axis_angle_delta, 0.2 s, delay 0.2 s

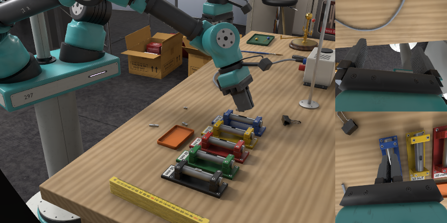R 819 155 72, 46 6 -89, 25 -96 7, 5. L 563 341 182, 0 0 -100, 0 -100 0, 94. Camera 1302 -602 517, -64 61 -47, 70 72 -1

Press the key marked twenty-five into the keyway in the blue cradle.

right position: 0.2 0.1 -0.2; rotation: 0.13 -0.04 0.99 0.2; gripper: 0.0
left position: 0.0 0.0 0.0
